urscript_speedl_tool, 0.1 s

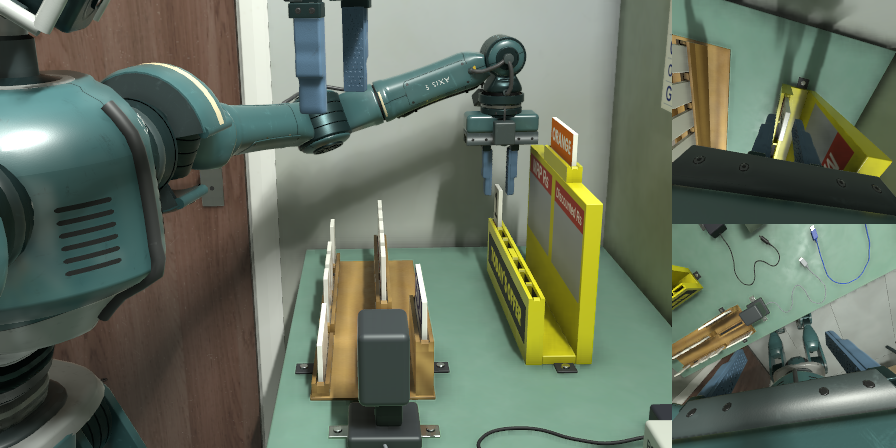R -3 97 699, 0 100 0, -29 0 -96, 110. L 253 345 1286, 0 100 0, 100 0 -3, 24. Base. Camera 495, -1 30 95, 100 3 0

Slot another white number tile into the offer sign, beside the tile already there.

speedl(in_tool([0.000, 0.000, 0.000, 0.00, 0.00, 0.00]), a=5) # right
rq_move(0) # right
speedl(in_tool([-0.021, -0.056, -0.073, 0.00, 0.00, 0.00]), a=5) # left
rq_move(199) # left
set_base([0.000, 0.000, 0.00])
